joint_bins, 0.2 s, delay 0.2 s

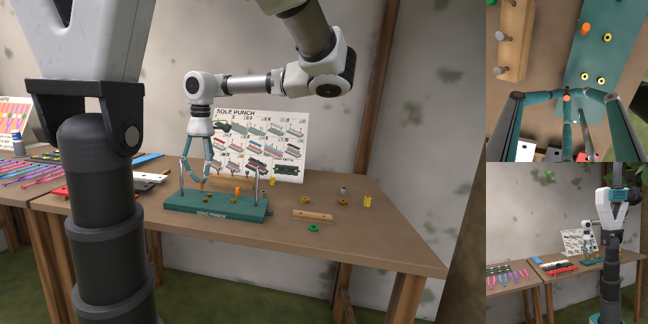R joints 59 31 -87 107 -119 86 90, 370 -21 66, 0 0 -100, -97 23 0, 8, tips 0 -11 199, 8 5 199, -9 6 199. Torso joints 487. Base. Camera -311 -327 351, 93 23 -29, 25 -97 4

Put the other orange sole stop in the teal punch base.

127 128 127 127 127 127 127 0 128 128 128 128 128 128 128 128 128 128 128 128 128
